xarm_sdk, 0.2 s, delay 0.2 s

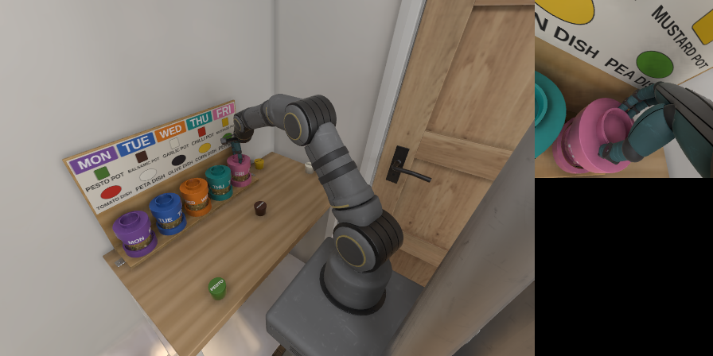R 619 -183 1007, 0 0 -100, 87 -50 0, 48, tips 13 8 104, 19 69 105, 3 69 105. Base. Camera 2 372 1486, 53 -62 -58, -77 -64 -2
arm.set_servo_cartesian([618.8, -183.3, 1007.1, 180.0, -0.3, 60.1])
arm.set_gripper_position(511)
arm.move_thumb(13.3, 8.0, 104.3)
arm.move_index(18.9, 68.9, 105.4)
arm.move_middle(3.2, 69.3, 105.1)
base.move(0.0, 0.0, 0.0)

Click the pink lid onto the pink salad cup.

arm.set_servo_cartesian([616.6, -191.1, 1029.1, 179.8, -0.3, 60.1])
arm.set_gripper_position(658)
arm.move_thumb(13.3, 1.6, 104.4)
arm.move_index(17.9, 76.5, 105.5)
arm.move_middle(3.2, 76.3, 105.1)
base.move(-0.1, -0.1, 0.0)
